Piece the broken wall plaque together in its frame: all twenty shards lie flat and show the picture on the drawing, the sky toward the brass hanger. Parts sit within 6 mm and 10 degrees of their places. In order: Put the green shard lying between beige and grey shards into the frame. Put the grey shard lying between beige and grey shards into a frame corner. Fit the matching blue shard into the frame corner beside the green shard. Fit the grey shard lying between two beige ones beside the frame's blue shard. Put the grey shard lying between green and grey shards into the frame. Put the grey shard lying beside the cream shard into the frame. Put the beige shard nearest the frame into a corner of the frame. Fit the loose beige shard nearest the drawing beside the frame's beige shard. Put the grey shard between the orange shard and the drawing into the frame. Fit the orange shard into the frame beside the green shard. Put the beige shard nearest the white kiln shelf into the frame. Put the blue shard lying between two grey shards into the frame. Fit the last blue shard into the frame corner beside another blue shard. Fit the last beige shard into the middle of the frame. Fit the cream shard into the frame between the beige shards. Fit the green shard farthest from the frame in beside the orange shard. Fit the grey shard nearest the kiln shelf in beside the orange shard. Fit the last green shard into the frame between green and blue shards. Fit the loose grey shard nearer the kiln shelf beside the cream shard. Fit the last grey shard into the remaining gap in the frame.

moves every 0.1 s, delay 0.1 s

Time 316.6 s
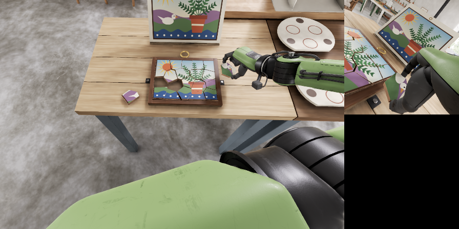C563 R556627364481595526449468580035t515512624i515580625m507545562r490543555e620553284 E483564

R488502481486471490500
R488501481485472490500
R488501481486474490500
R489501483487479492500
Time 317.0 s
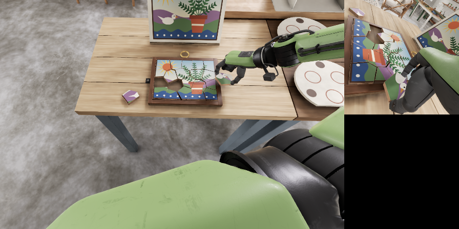C563 R552628355489599500417491555035t515512624i515580625m507545562r490543555e609531302 E483564

R490500486489484494500
R493499489492488495500
R495500491494490496500
R497500495
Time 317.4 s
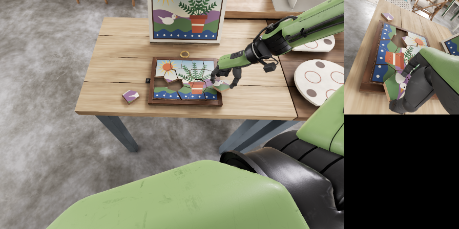C563 R549628348500599485407506535035t515512624i515580625m507545562r490543555e596522314 E483564

hold
R500499499500500500500
hold
B500500501
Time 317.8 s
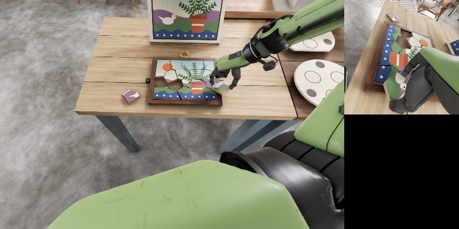C563 R548628347502598483406507532035t515512624i515580625m507545562r490543555e594521316 E483564

B500500509
B500500525
B500500543
R498499501 B500500557
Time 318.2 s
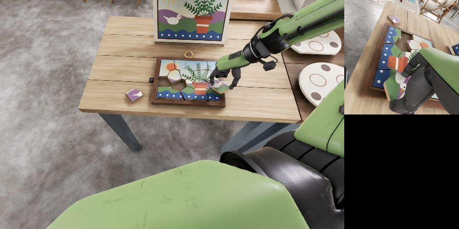C563 R548628347501599483406507532035t515512624i515580625m507545562r490543555e595521315 E483564

B500500566
B500500570
B500500569
B500500561
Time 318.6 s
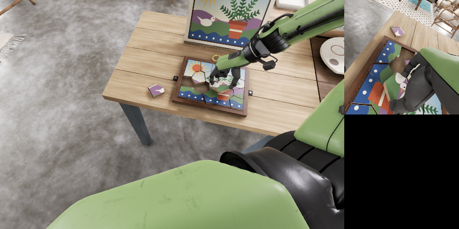C563 R548628347502599483406507532035t515513624i515580625m507545562r490543555e596521313 E483564

B500500549
B500500533
R501500499 B500500515
hold
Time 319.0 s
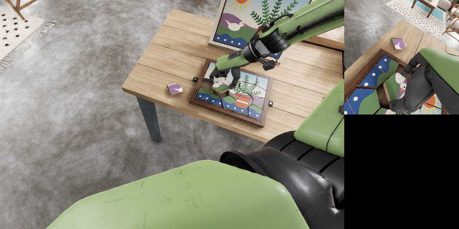C563 R548628347502598483406508532035t515513624i515580625m507545562r490543555e594520315 E483564

hold
Rt502512499
hold
hold
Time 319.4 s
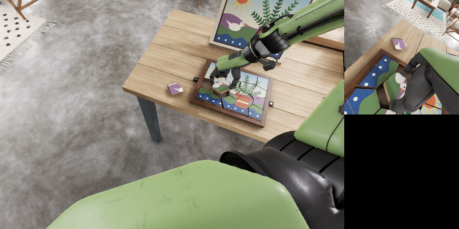C563 R548628347502598483406507532035t516512624i515580625m507545562r490543555e594521316 E483564

R503503496498500501500
R507505493496500502500
R506504494497501502500
hold
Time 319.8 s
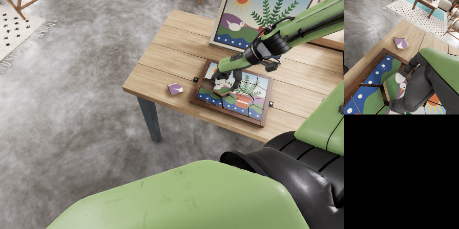C563 R550630346500598479406507532035t516512625i515580625m507545562r490543555e595522315 E483564

R500500499500500500500
hold
hold
R499500501500499499500
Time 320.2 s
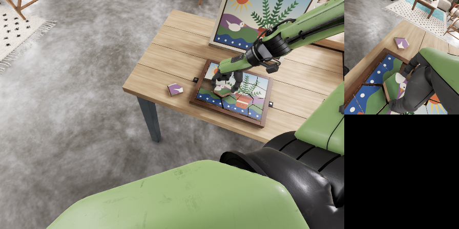C563 R550630345499598479406506533035t516512625i515580625m507545562r490543555e596523315 E483564

R499501501501498499500
R498502500501498499500
R499503499501499499500
R499503499501500498500
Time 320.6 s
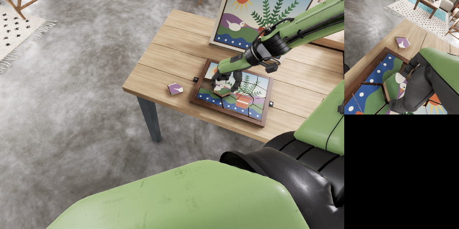C563 R550630345501598480405507530035t516512625i515580625m507545562r490543555e595523316 E483564

R499504499502500498500
R499504500502500498500
R500503500
R500502500501500499500t500512499
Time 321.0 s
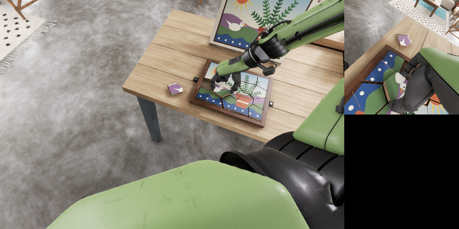C563 R550632345504598483405509531035t516512625i515580625m507545562r490543555e594523316 E483564

hold
R499500499500500500500
hold
hold
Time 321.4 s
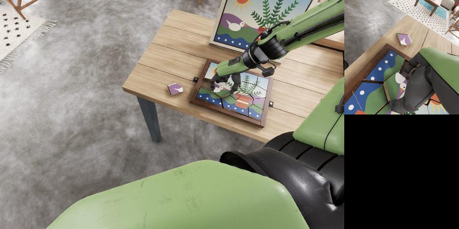C563 R549633345504598483405509531035t516512625i515580625m507545562r490543555e594523317 E483564

R500499500
Rt500509499i500491499
R500500500500501500500t500503500i500497500
R501500500t500499500i500501500
R501500500500501501500t500498500i500502500
Rt500497500i500503500
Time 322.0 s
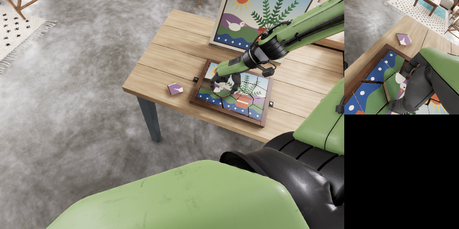C563 R550633345504598483406509532038t516511625i515582625m507545562r490543555e594523316 E483564

Rt500497500i500503500
R499500500m500499504r500499504
Rm500499506r500497506
Rm500500507r500497507
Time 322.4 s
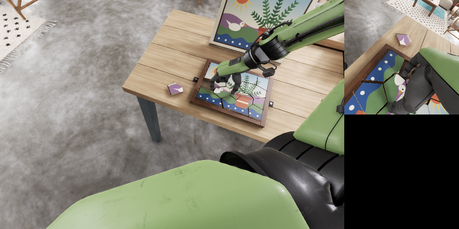C563 R550633345503598483406509532041t516508625i515585625m507544564r490542557e595523316 E483564

Rt499500500m500500506r500499506
R498496502m500500506r500500504
R497494503r500501503
R500494501499500503500
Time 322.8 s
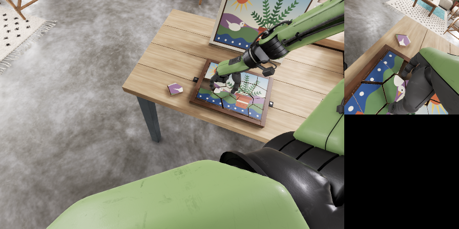C563 R549632346503598483406509532042t515508625i515585625m507544573r490540565e594523316 E483564

R503497498499500504500r500500501
R503499501501500502500
R499499506503500498500
R496498512505499494500
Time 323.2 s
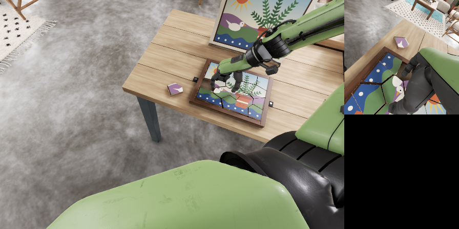C563 R550631346500599483405505532042t515508625i515585625m507544574r490540566e596523315 E483564

R495497515506498492500
R496498513505497492500
R497499509504498494500
R499502505503499496500
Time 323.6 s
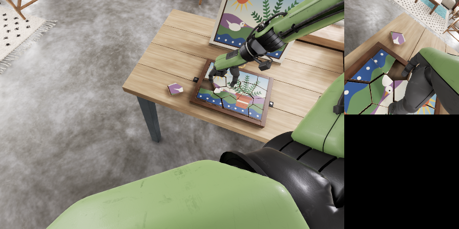C563 R549630352511599490405513530042t515508625i515585625m507544574r490540566e590519318 E483564

R499504501501499496500
R499506500501498496500
R499505501501498496500
R501503501500500498500
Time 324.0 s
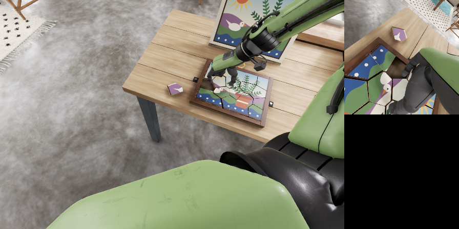C563 R548632353517598493406518528042t515508625i515585625m507544574r490540566e586518321 E483564

R503501500500501500500
R505501500500502502500
R505501501500502502500
hold
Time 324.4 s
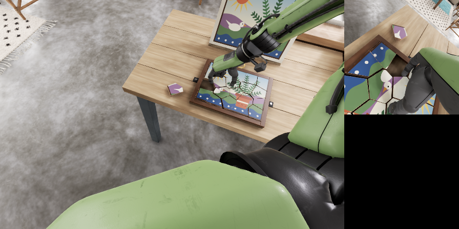C563 R550632353516598493406517530042t515508625i515585625m507544574r490540566e586518321 E483564

hold
hold
hold
R500496500499500502500
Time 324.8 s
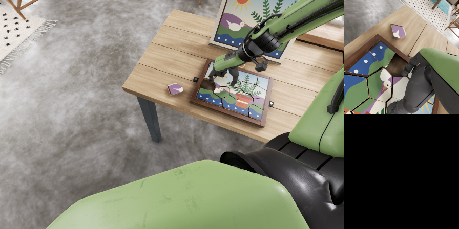C563 R550632353516599493406517530042t515508625i515585625m507544574r490540566e587519321 E483564

R500493499498499504500
R499492494496498506500
R497493486494497507500t500499500i500502500
R494494475491496509500
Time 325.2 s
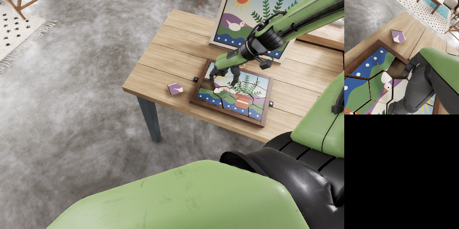C563 R550630351509599489405512528042t515508625i515585625m507544574r490540566e589519319 E483564

R492496466489495511500
R494499463488495511500t500499500
R496502466489495510500
R498503474491496508500
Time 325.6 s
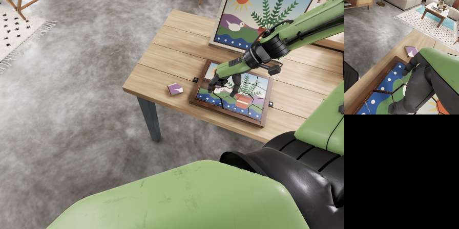C563 R546629336495596473402500519044t515507625i515587625m507544574r490540566e596524315 E483564

R499503482494498505500
R500501491
hold
hold
